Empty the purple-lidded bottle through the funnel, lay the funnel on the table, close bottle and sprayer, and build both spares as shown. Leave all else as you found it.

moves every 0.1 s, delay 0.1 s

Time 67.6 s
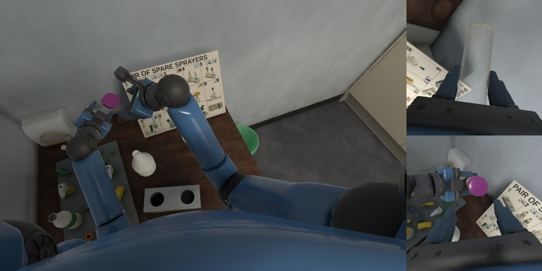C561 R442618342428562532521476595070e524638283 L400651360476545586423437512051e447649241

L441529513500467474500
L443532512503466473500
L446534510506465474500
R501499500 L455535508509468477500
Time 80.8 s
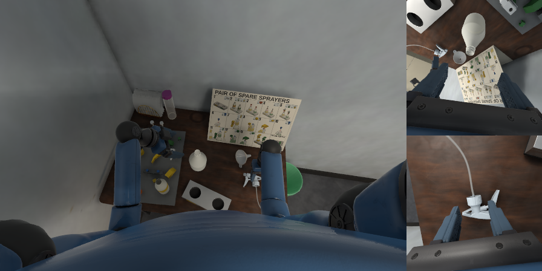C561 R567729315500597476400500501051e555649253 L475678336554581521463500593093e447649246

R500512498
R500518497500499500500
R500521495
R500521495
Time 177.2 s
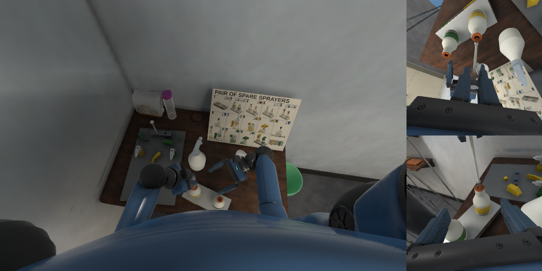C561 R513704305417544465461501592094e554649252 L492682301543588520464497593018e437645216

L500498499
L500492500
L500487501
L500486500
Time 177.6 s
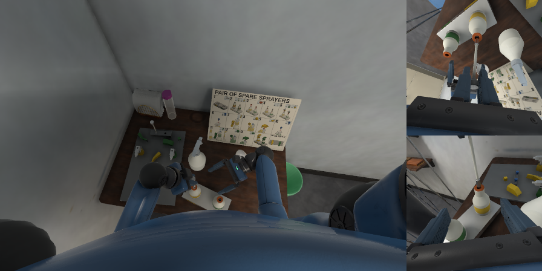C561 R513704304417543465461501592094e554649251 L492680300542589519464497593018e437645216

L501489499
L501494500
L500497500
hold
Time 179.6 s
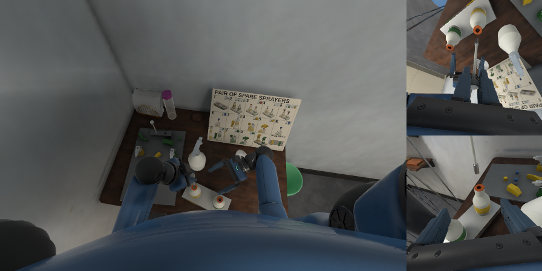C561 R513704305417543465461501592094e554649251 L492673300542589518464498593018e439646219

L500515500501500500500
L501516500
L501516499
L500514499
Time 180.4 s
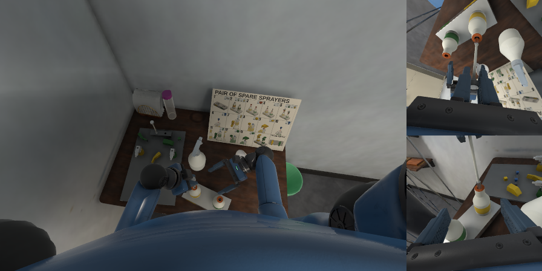C561 R513704305417544465461501592094e554649251 L492683300543588520464496593018e437645216

L499511500
L499511500
hold
hold
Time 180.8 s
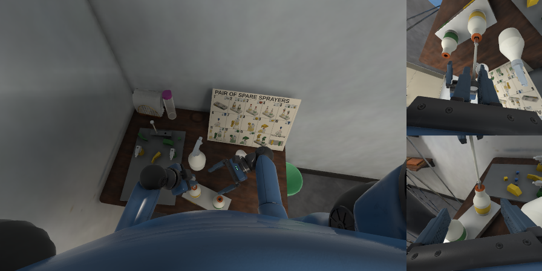C561 R513704305417544465461501592094e554649252 L492683301544588521464496593018e437645216

L500510499
hold
hold
L499508499
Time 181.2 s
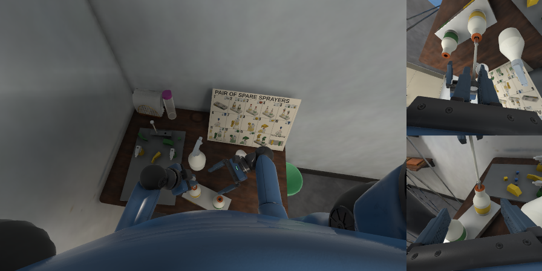C561 R513704305417544465461501592094e554649252 L492683301543588521464496593018e437645216

L499505500
L499500500
L500494500
L500488500
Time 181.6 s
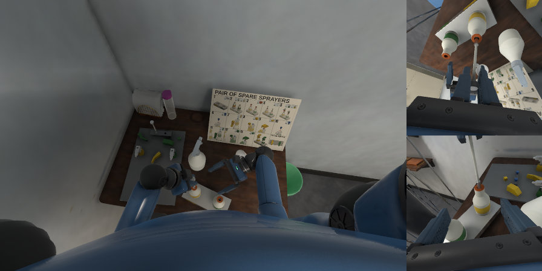C561 R513704305417544465461501592094e554649251 L492683300542588520464497593018e437645215

L500485499
L500489499
L501493500
hold
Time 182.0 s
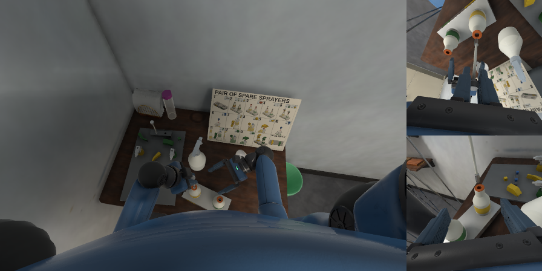C561 R513704305417543465461501592094e554649251 L492678300542589520464496593018e437645217

hold
hold
hold
hold
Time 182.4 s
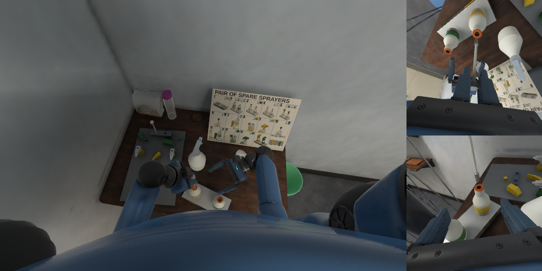C561 R513704305417543465461501592094e554649251 L492677300542589520464497593018e438646217

L499501500
L499503500499500500500
L499505500
L499506501
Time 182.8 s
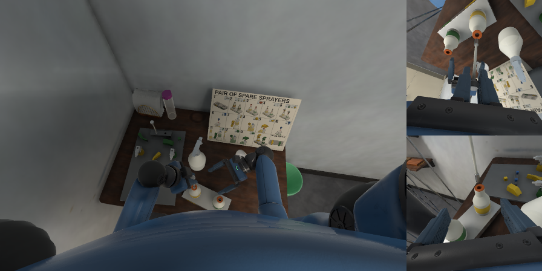C561 R513704305417544465461501592094e554649251 L492678300542589519464497593018e438646217

L499507500
L500506500499500500500
L500505500
L500504500
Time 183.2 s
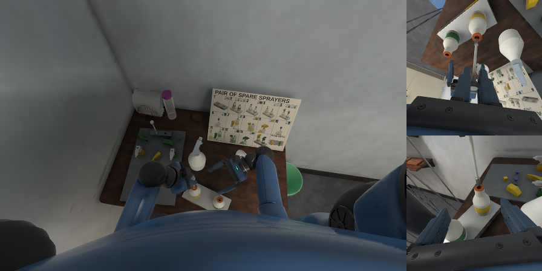C561 R513704305417544465461501592094e554649251 L492681300542589518464498593018e438646217

hold
L500501500
hold
hold
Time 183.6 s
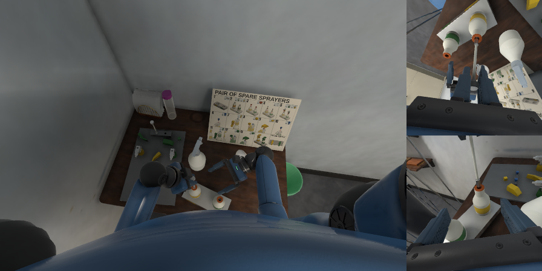C561 R513704305417544465461501592094e554649251 L492682300542589518464498593018e438646217

hold
hold
L500500500
L500500500501500501500
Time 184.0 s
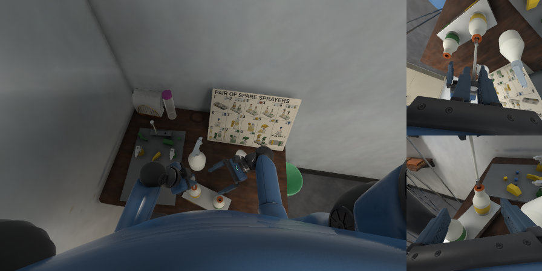C561 R513704305417543465461501592094e554649251 L492682300542589518464498593018e438646217

hold
L500501500
L500503500
L500504500
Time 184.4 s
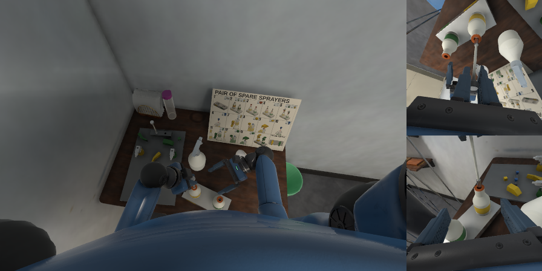C561 R513704305417544465461501592094e554649251 L492682300541589519464497593018e438645217

L500505500
L500505500
L500505500
L500505500
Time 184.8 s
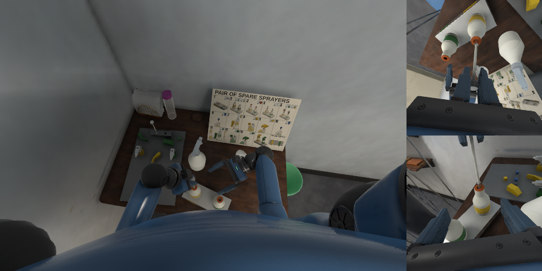C561 R513704305417544465461501592094e554649251 L492685300541589519464497593018e437645216

L500506499
L500506499
L500505500
L500505500
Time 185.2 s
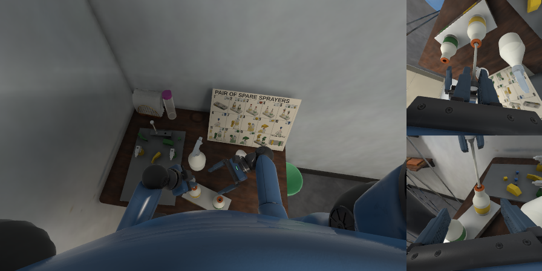C561 R513704305417544465461501592094e554649251 L492687300541589519464497593018e437645216

L500505500
L500505500
L500506500
L500506500
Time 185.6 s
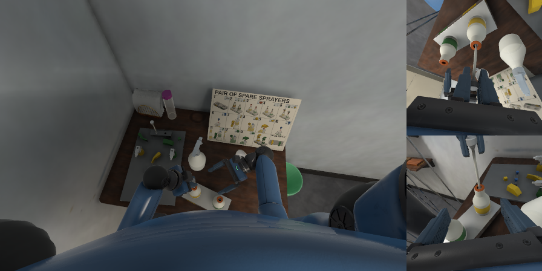C561 R513704305417544465461501592094e554649251 L492690300541589519464497593018e437645216

L500505500
L500504500
hold
hold
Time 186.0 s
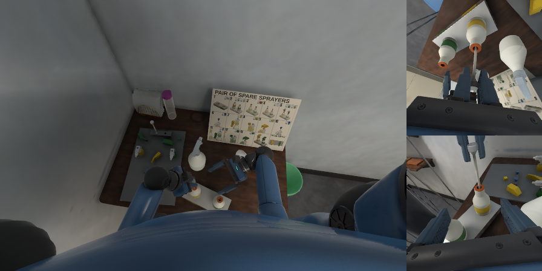C561 R513704305417544465461501592094e554649251 L492692300541589519464497593018e437645216

hold
R496498500500500500491
R491496499500500500466
R485493498
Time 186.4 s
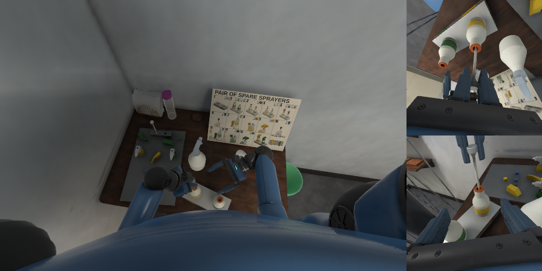C561 R511703305417544465462501592094e554649251 L492692300541589519464497593018e437645216

R479491498500500500460
R474492497500500500464
R472495495500500500472
R473499494
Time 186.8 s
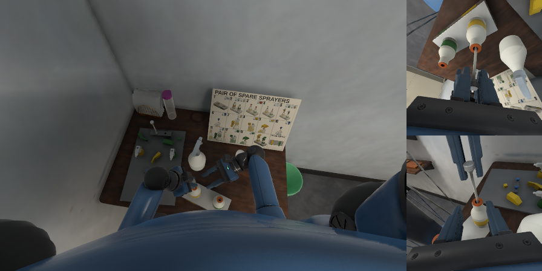C561 R502700303417544465461501592037e554649249 L492692300541589519464497593018e437645216

R476503493
R481506494
R485507495
R491505497
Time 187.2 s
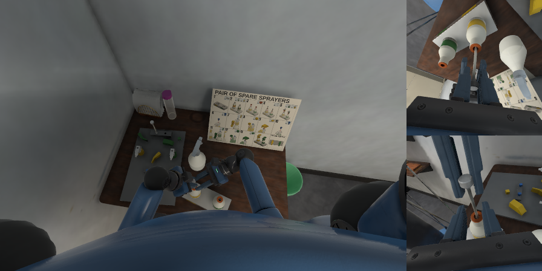C561 R491702300417544465461501592030e555649248 L492692300541589519464497593018e437645216

R495503498
hold
hold
R500499500500500500470
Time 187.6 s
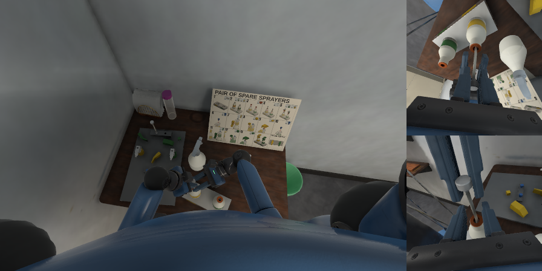C561 R490703300417544465461501592030e555649248 L492692300541589519464497593018e437645216

hold
hold
hold
hold
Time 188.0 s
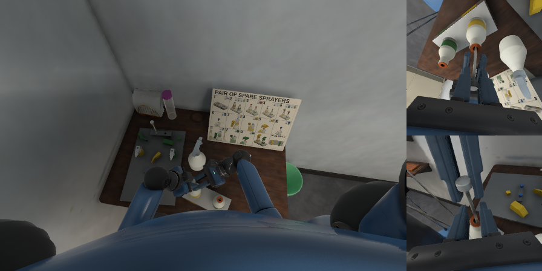C561 R490703300417544465461501592016e555649248 L492692300541589519464497593018e437645216

hold
R500500500
hold
hold
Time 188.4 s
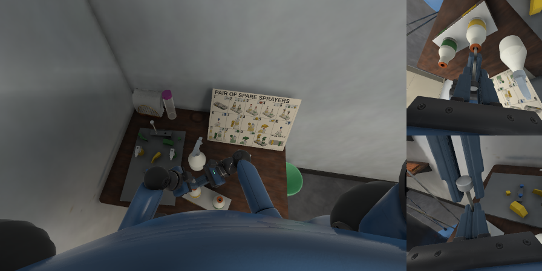C561 R490703300417544465461501592004e555649247 L492692300542589519464498593018e437645216

L500500499500500500515
L500500499500500500509
hold
L500500500
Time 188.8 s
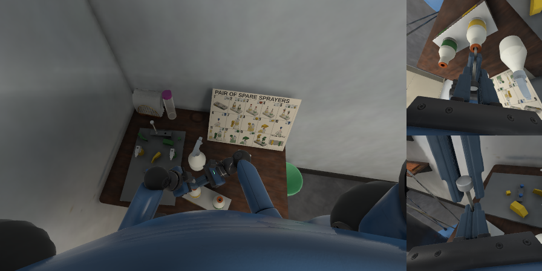C561 R490703300417544465461501592004e555649247 L492692300542589518463498593025e437645216

hold
hold
L500499500
L500498500
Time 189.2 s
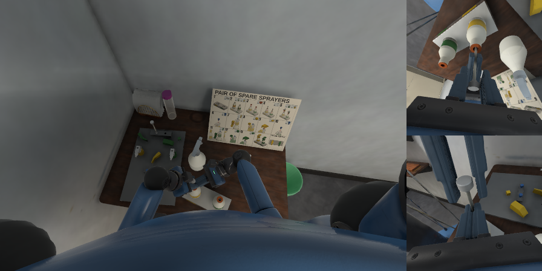C561 R490703300417544465461501592004e555649247 L492692300542589519464498593027e437645216

L500496500
L501493500
L501492500
L500491500
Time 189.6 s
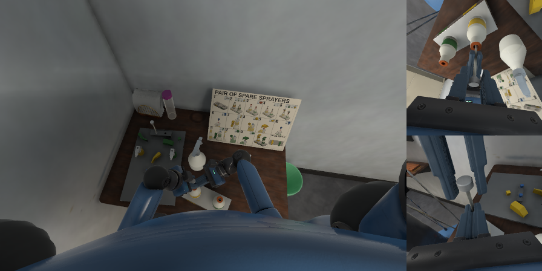C561 R490703300417544465461501592004e555649248 L492690300541589519464497593027e437645216

L500492500
L501495500
L501497500
hold
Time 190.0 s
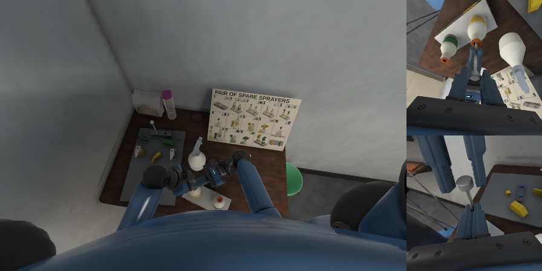C561 R490703300417544465461501592004e555649248 L492687300541589519464498593027e437645216

hold
L500500500500500500486
hold
hold
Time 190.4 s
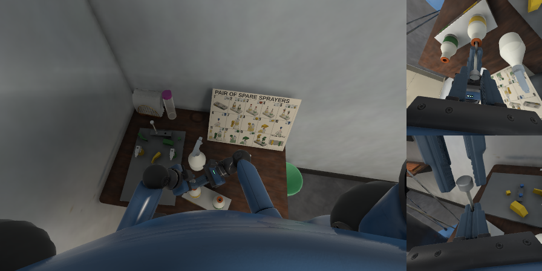C561 R490703300417544465461501592004e555649247 L492687300541589519464498593027e437645216

hold
L500500499
hold
L500500499500500500493
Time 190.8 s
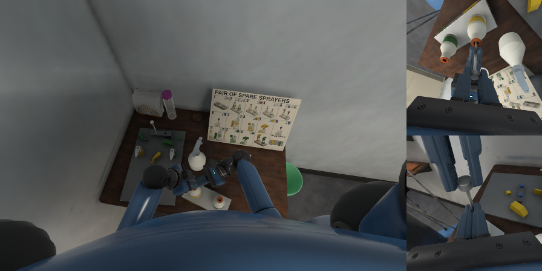C561 R490703300417544465461501592004e555649247 L492687300541589519463497593018e437645216

hold
hold
R500500500499501500526
hold
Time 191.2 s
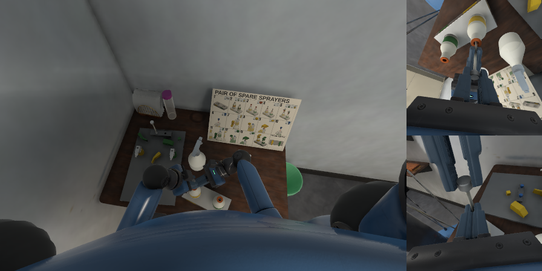C561 R490703299417544465461501592004e555649247 L492687300541589519464497593018e437645216

hold
R500499501500500500500
hold
R500500500
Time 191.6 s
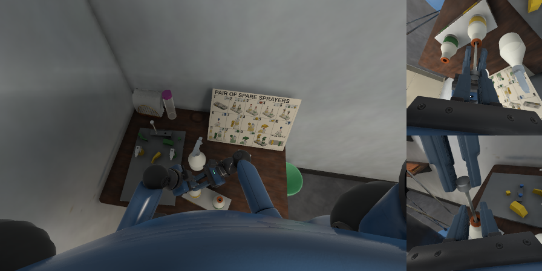C561 R490703300417544465461501592030e555649247 L492687300541589519464497593018e437645216

hold
hold
R502499500 L500500500500500500504
R505497501
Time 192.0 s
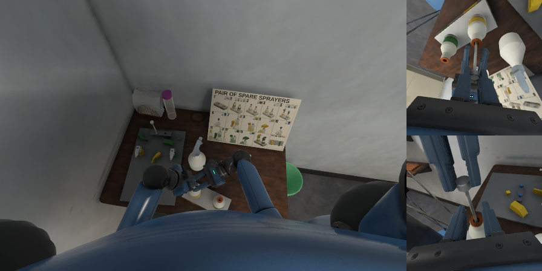C561 R490703300417544465461501592030e555649247 L492687300541589519463497593018e437645216

R510495504500500500505
R516492506
R522488508500500500527
R526486510 L500499500
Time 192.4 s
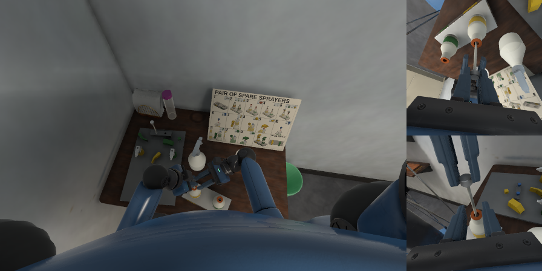C561 R496700302417544465462501592030e555649247 L492687300541589519463497593018e437645216

R526486510500500500540 L500501500
R523488509500500500533 L500504500
R518491507499499500529 L500510500
R512493505 L500516500
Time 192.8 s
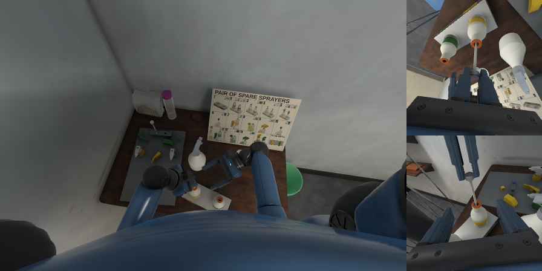C561 R506694306417543465462501592086e554649248 L492688300541589519464497593018e437645216

R506496502 L500521500
R502498501 L500525499
L500526499
R500500500 L500525499
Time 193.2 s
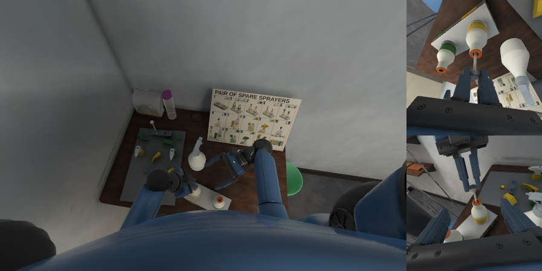C561 R509693307417543465461501592094e554649250 L492700300541589519464498593018e437645216

L500521500
L500516500
L499510500
L500505500
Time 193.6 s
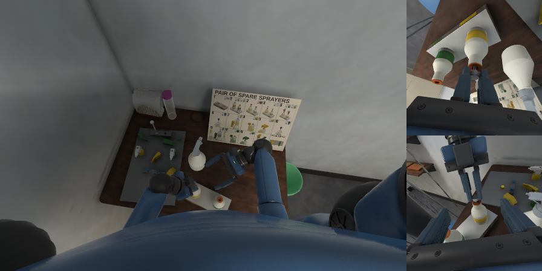C561 R509693307417543464461502592094e554649250 L492707300541589519464497593018e437645216

L500502500
hold
hold
L500500500500500500514
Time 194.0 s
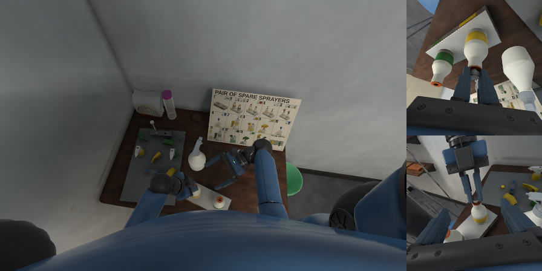C561 R509693307417543464461501592094e554649250 L492708300541589519464497593018e437645216

L500500500500500500510
hold
hold
hold
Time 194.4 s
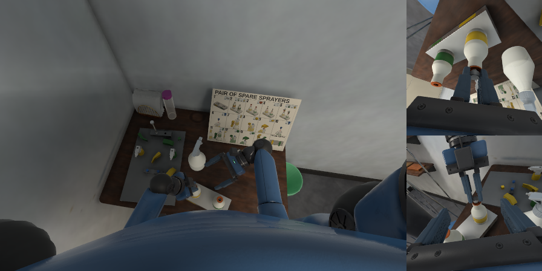C561 R509693307417543464461501592094e554649250 L492708300541589519463497593022e437645216

hold
R500500499501500500500 L500499500
R501500499505498500500 L499496499
R503499498510496501500 L497493499
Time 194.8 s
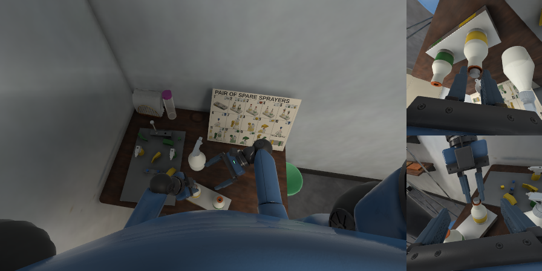C561 R509693307417544465461500592094e554649250 L492708300541589519464497593028e437645216

R504499495517493502500 L492489501500497500500
R506500493524489502500 L488486505499493500505
R508500491530484502500 L482485516499488501500
R509500490534481502500 L477486528499483501503
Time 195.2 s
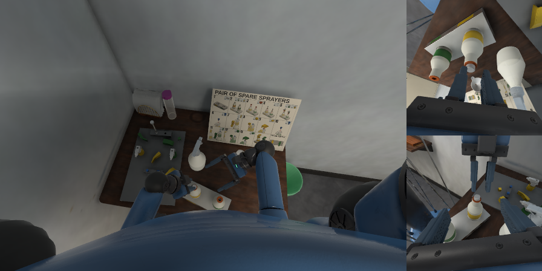C561 R512693304421553469447467578094e554649244 L486702303539589522454498589033e439645215

R509500491535479502500 L472489541499479501500
R510501491534478502500 L468492551498477501500
R510501491534477501500 L466495555498477501500
R510500492534476500500 L465496556499478502500
